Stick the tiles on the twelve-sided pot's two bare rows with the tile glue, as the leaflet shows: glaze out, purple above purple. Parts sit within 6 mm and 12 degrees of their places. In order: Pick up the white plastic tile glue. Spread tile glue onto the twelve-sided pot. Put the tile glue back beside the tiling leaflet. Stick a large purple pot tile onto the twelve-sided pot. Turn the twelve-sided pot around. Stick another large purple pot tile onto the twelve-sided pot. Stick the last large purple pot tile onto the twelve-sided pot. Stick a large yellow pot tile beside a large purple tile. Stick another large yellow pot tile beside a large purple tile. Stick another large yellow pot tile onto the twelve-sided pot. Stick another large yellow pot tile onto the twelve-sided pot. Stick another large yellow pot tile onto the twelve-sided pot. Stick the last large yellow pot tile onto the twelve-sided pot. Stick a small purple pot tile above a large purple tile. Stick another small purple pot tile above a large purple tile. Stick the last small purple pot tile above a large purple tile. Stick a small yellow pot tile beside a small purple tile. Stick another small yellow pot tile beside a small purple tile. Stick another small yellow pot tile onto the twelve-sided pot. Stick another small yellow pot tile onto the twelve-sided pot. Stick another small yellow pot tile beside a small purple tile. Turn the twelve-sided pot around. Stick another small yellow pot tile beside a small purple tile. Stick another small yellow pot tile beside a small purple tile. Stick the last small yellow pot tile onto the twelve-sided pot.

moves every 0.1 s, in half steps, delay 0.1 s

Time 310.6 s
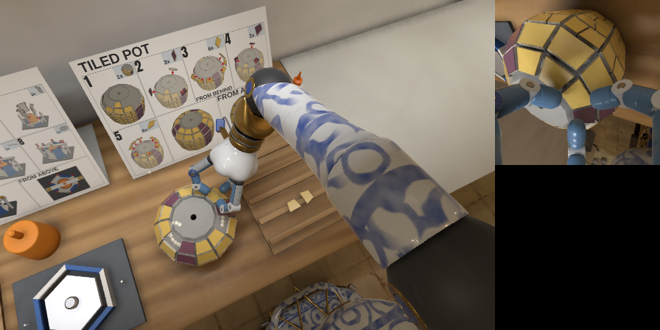C566 R494647295465585460593526475030t500476633i519510632m480510633e545561253

R587528512528492483500
R604546508533488477500e511470460
R612554505535486474500e507474458
R612558505535486474500
R609556506534486473500
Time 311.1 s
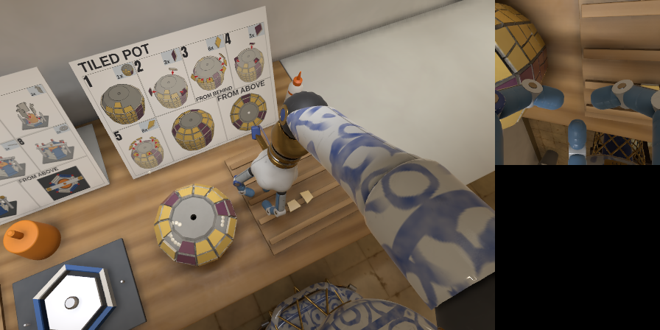C566 R519658298483597482598515489029t500478633i519511633m480511633e549554245

R591546505528486475500
R564532504520490481500
R537520503513494489500
hold
R503502499
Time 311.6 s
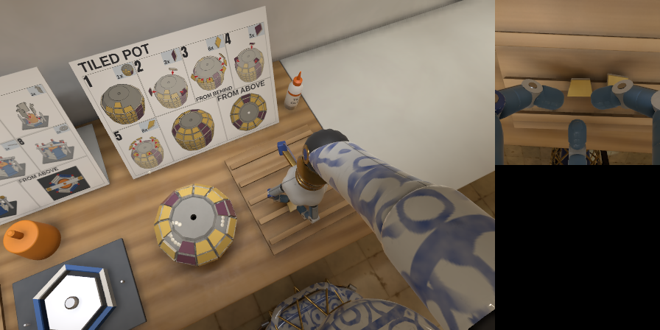C566 R538668300499600500600501499029t500478633i519511633m480511633e550551240

R500500500501500498500
hold
R500504500
R501514498
R503524499
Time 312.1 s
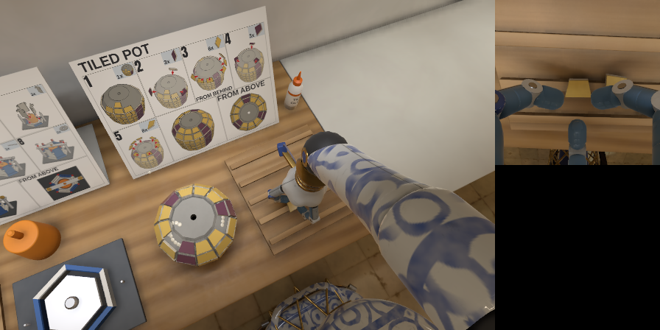C566 R538668300500600500600500499029t500478633i519511633m480511633e550551240

R502534501
R502536501
R500530500
R501520498
hold
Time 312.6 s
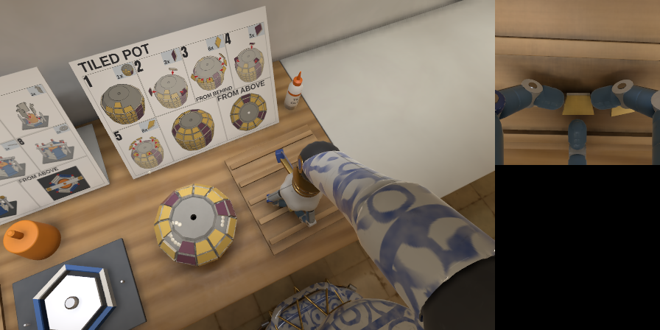C566 R538677300500600500600500499029t500478633i519511633m480511633e547555244

hold
hold
Rt500505500i495497500m505497500
hold
Rt500505500
Rt500499499i499500499m501500499
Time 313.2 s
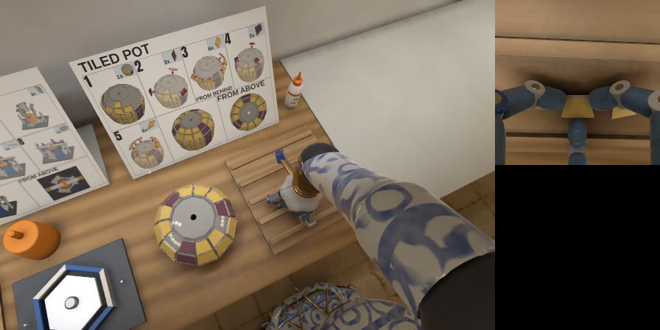C566 R539677300500600500600500499022t500481633i517509633m483510633e547555244

Rt500501498i496498497m503498497
Rt500503497i493496495m506497496
Rt500506497i492495495m508496496
hold
hold
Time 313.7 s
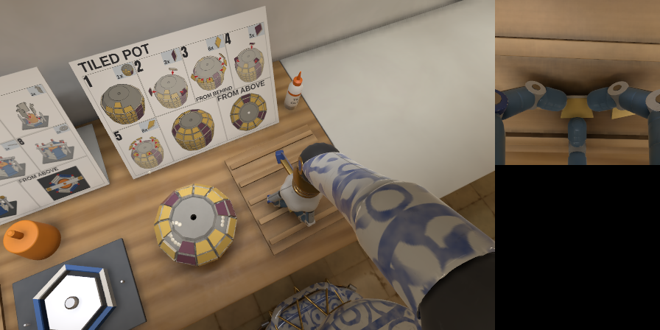C566 R539677300500600500600500499022t500480633i516509633m483509633e547555244

hold
R500490500t500505497m507496495
R497478498500496500500
R483458490501488507500
R464444482503476515500
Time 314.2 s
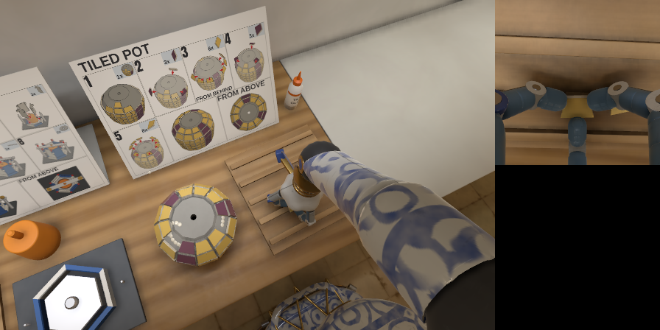C566 R538675299500600500600500500022t500481633i516509633m484509633e548554243

R441438471507460525500
R420436459512446532500
R407434453518440538500
R403434452521438540500
R405438453525440537500
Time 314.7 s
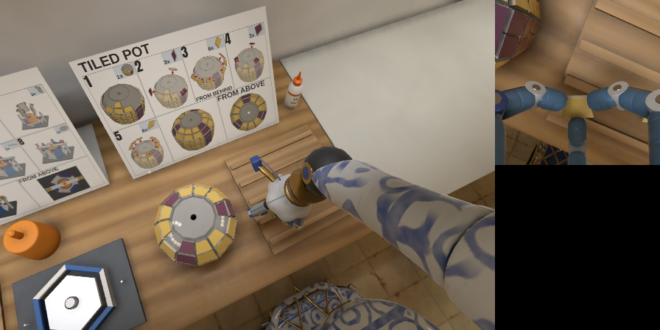C566 R520659291476597505590521539022t500481633i516509633m483509633e562543234

R412442457527446534500
R432456466522460526500
R454470479514474520500
R478486490508486511500
hold
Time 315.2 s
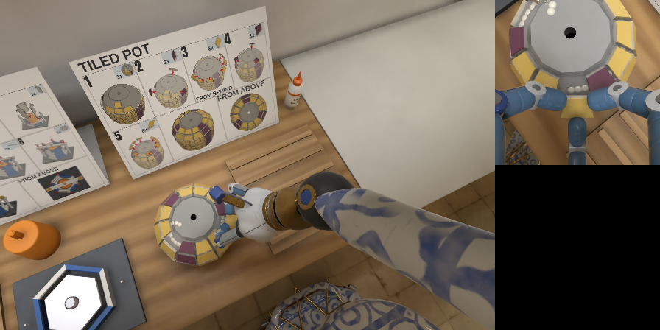C566 R500645282449586509559527576022t500480633i516509633m483509633e571539228

hold
hold
R496506500
R493512501
R491518504
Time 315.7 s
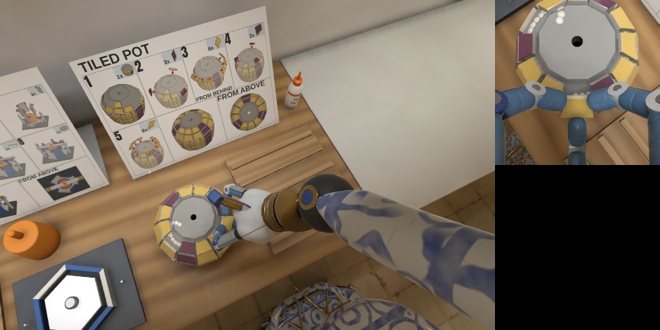C566 R499645281447585509557527578022t500480633i516509633m483509633e571539228

R491522504
R490516501
R494510499
hold
Ri493494495
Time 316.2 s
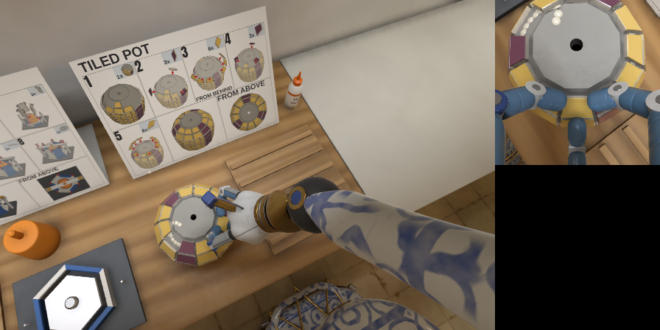C566 R496649282447585509557527578022t500481633i516509633m483509633e568541231

hold
hold
R500500500
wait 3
Rt500503498i496496497m504497498
Rt500501500i499499500m501499500
R498502499t500499500i501500500m499500500
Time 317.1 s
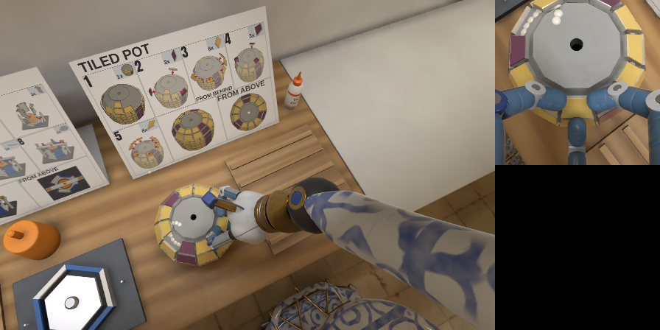C566 R496649282447585509557527578022t500480633i516509633m483509633e568541231

Rt500498500i502501500m498501500
R500502500498498499500t500497500i503501500m498502500
hold
Ri502501501m499501500
Ri502502501
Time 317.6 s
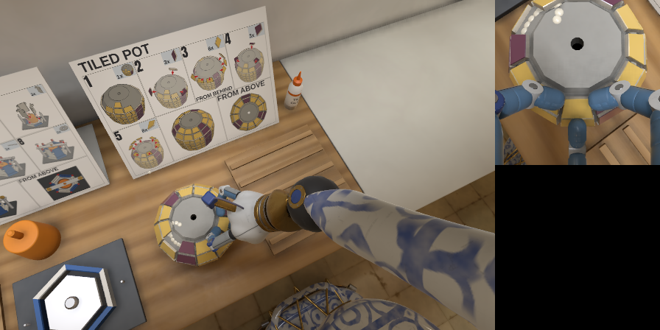C566 R497649282448585508556528578026t500478632i518509632m481511633e567541231

Rt500498501
Ri502502501
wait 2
R503494499t500496500i506503501m497502499
R507488499501500498500t500495500i506503501m497502500
R520486502505492496500t500498500i503502500
R532488509509482492500t500501500i500500499
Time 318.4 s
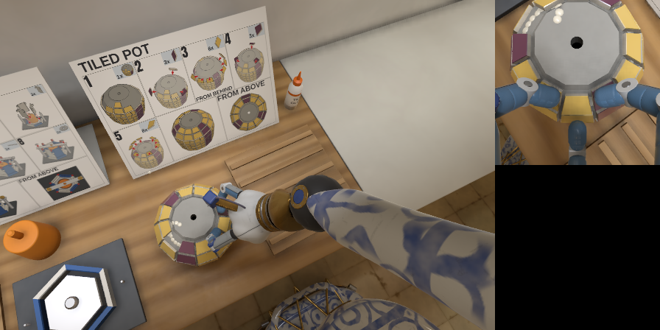C566 R497648282448585508556527578034t500474633i522513633m479512632e568540230

R548500520518466485500i498499499
R558516528523450479500
R564528534526440474500
R568532538527434472500
R568532538523430472500
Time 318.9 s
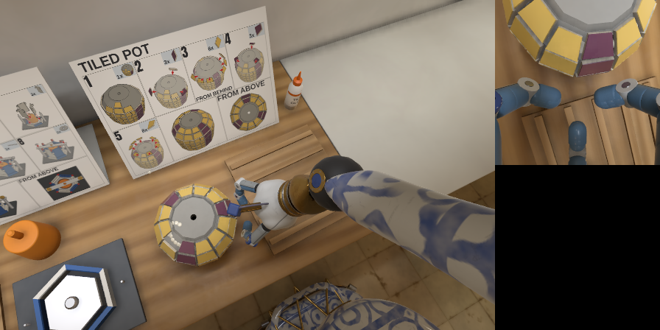C566 R512651288460592506521503598034t500475633i522512632m478513633e570540231

R568534538520430472500
R567534540518428471500
R568534538516428472500
R568534538513428473500
R568534538508426473500
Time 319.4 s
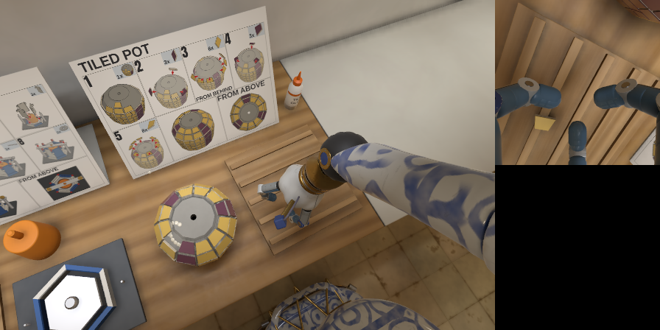C566 R531660298481598502454489588034t500475633i522512632m478513633e568544240

R564532536505430475500
R557530534503436479500
R544522525501452482500
R528514516500468488500
R512506507
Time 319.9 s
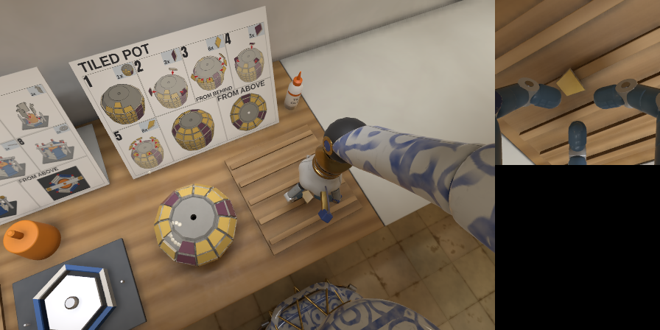C566 R546668306499600500413499549034t500475633i522512632m478513633e567549250

R503502502501496498500
R500500500
hold
R500500500
R501508498
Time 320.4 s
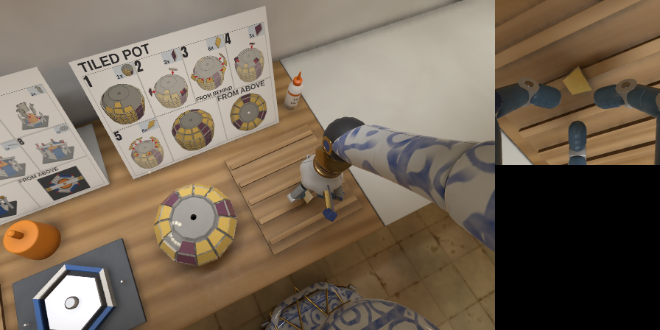C566 R547668307500600500411500546034t500475633i522512632m478513633e567550251

R504516497
R504528497
R505536496
R502532497
R502522497
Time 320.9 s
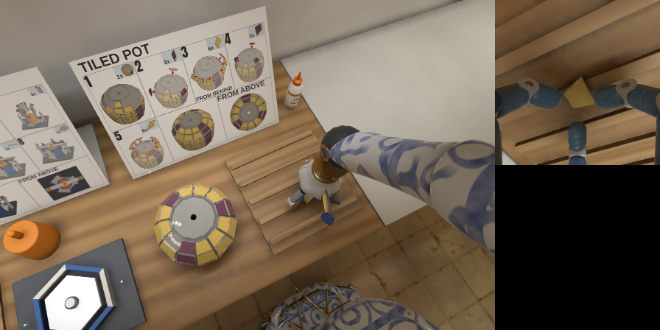C566 R548675306500600500411500546034t500475633i522512632m478513633e566552254

R501512498
hold
hold
hold
R500500500500502500500t500505500i496498500m504497500
R501500503
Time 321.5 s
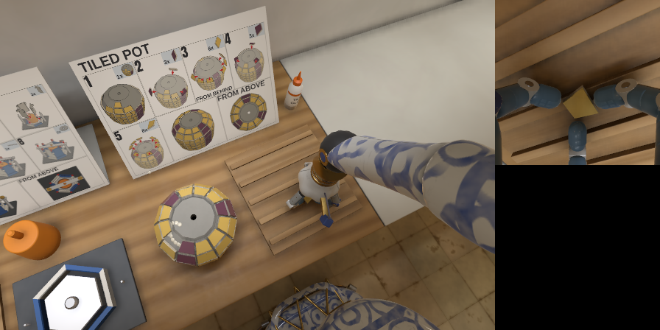C566 R548677306500600500411500546034t500475633i522512632m478512633e565553256

Ri496498500m505497500
R500500500t500503500i496498500m505498500
Rt500503500i496498500m505498500
Rt500504500i499499501m501500500
Rt500500499i498499499m503498498
Rt500502497i496497497m505497496
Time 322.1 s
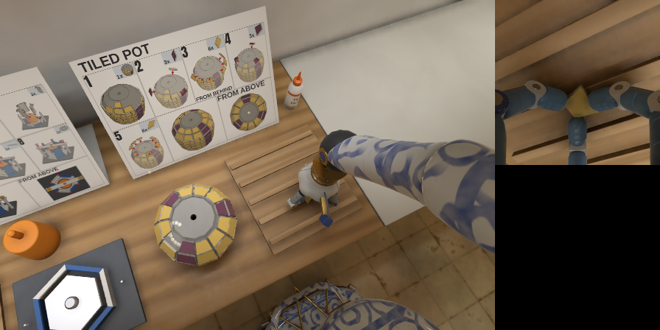C566 R548677306500600500412500547023t500481634i517510633m484510634e565553256

R500500500
R500490500
R498476499i496498497
R490450494504498497500t500504498i495497497m506497497
R478426490507496495500i494497496m506496496
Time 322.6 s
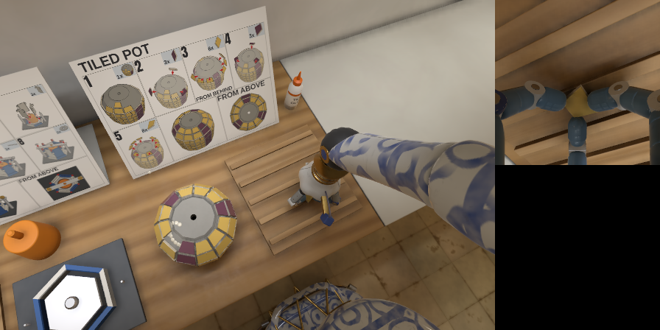C566 R548674306500600500411500546022t500480632i517509632m484509632e566552254

R462406481509494492500m507496496
R449394476511492488500t500505497
R441388474514492487500
R436390471514492487500
R427406466513490485500
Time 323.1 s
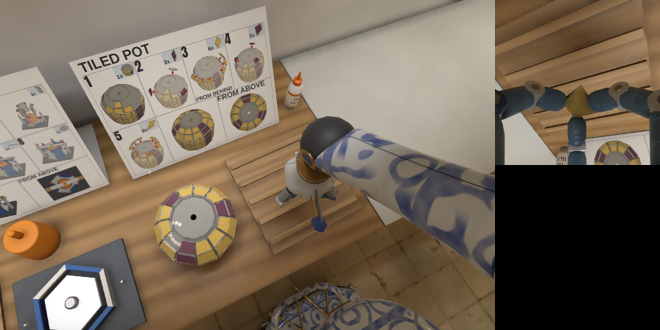C566 R538650301507599510409503541022t500480632i516509632m484509633e567543237

R414428461513490485500
R397458454513490485500
R387482448513490485500
R378498443513490485500
R377504442515492486500e413536488
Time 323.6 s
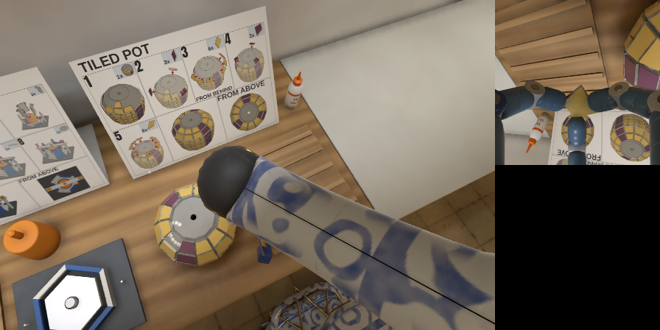C566 R511634289521595525406512533022t500480632i516509632m484509633e560543229

R380514444515492486500
R385526444513490485500
R391540448512490486500
R402548454512492486500
R427542466509494489500
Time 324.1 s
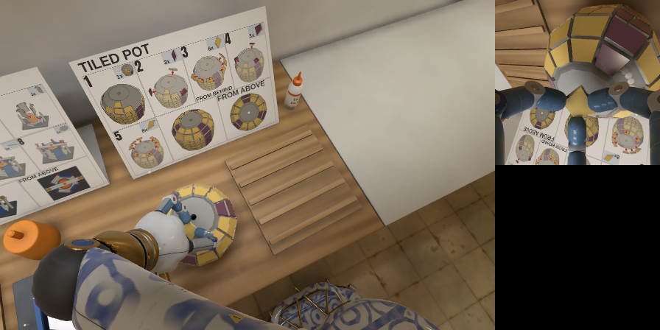C566 R481640275531587538406522527022t500480632i516510632m484509633e536556226

R453528478506494494500
R478514490
R493504496
hold
hold
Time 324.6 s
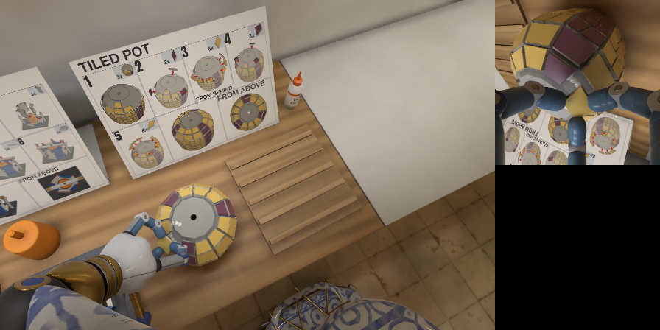C566 R472645271534584542407525525022t500480632i516510632m484509633e525567224

R505506503502500501500
R508514507502502501500
R508518509
R509520512502502501500i495496496m507495495
R508516509
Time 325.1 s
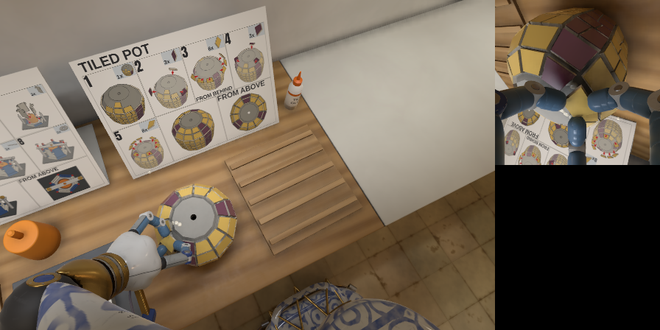C566 R473648273534584542407524527022t500480632i516510632m484509633e525567224

R504510505
R501504503
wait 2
Rt500502499i497498499m503498498
Rt500501500i499500500m501500500
Rt500499500i501501500m499501500
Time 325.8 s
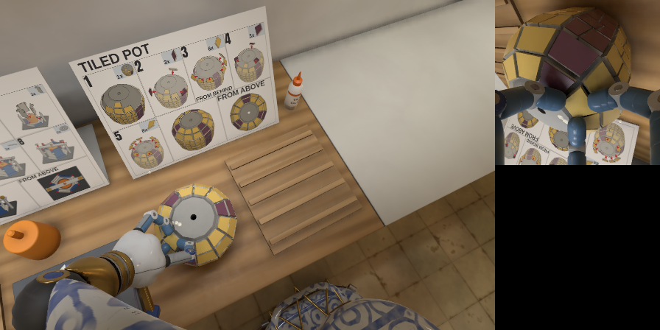C566 R474650273534584542407524527022t500480632i516509632m484509632e524567225

Rt500498500i502501500m498501500
Rt500497500i503501500m497501500
Ri502501500
Rt500497501m498501500
hold
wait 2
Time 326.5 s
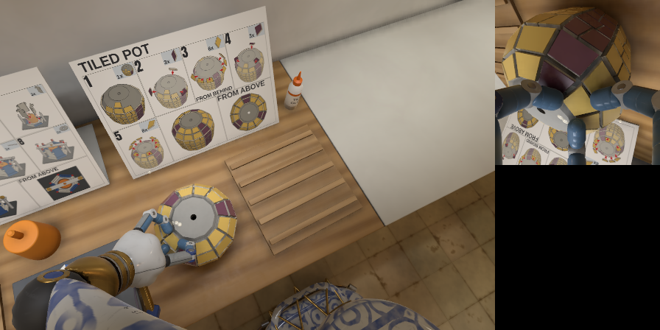C566 R474650273534584542407524527027t500477632i519511632m482510632e524567225

R499492497t500496501i502501500m498501500
R497482494497500501500t500489502i507504500m492505500
R500460488486502504500t500488505i512507506m488508506
R509438489474504510500t500487510i514509512m485510512
R530414492453506517500t500488512i515509514m486509513
R547398494435506521500
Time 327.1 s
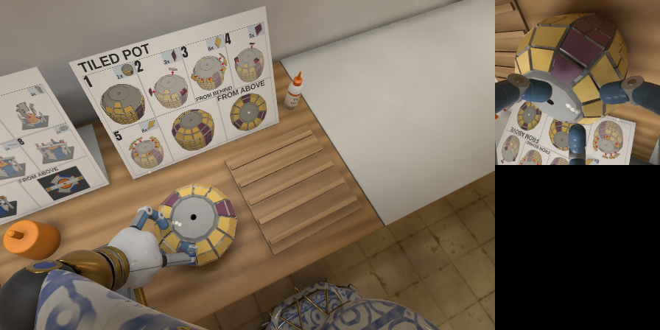C566 R474642271531589534406523526053t500464638i529517637m470517638e529563226

R557394497427508523500
R558400496427508523500
R544424495442506518500
R529448498461504512500t500498500
R514474499478502506500
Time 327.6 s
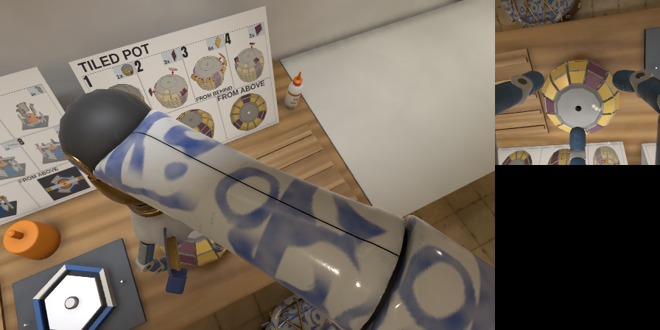C566 R485618268514597482404517520074t500456647i539523647m461523646e547552239

hold
hold
hold
hold
hold
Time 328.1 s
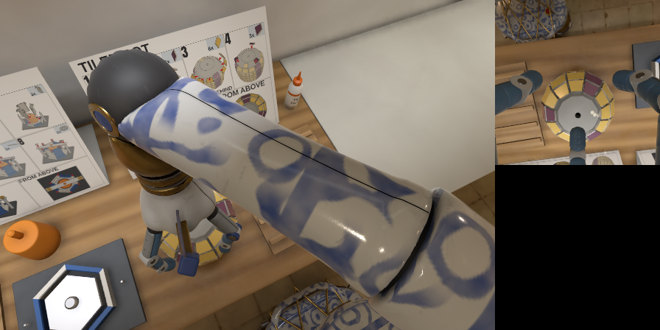C566 R488613267509595469403516519075t500454647i539523647m461523646e549552241

hold
hold
hold
hold
hold
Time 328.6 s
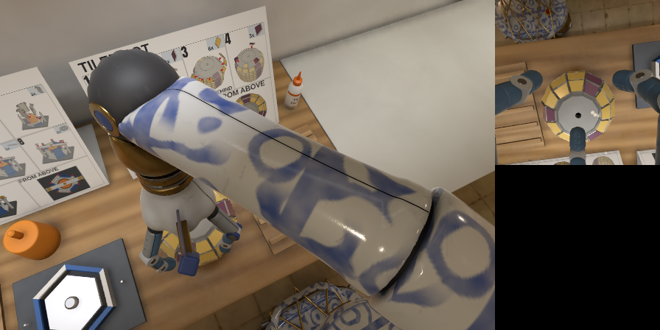C566 R488613268509595469403516519075t500454647i539523647m461523646e549552242

hold
hold
hold
hold
hold
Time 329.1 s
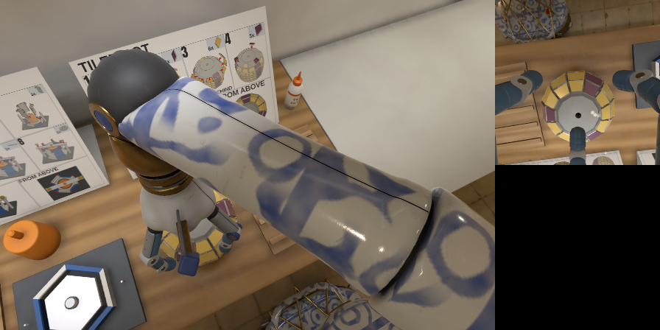C566 R488613268509595469403516519075t500454647i539523647m461523646e549552242

done
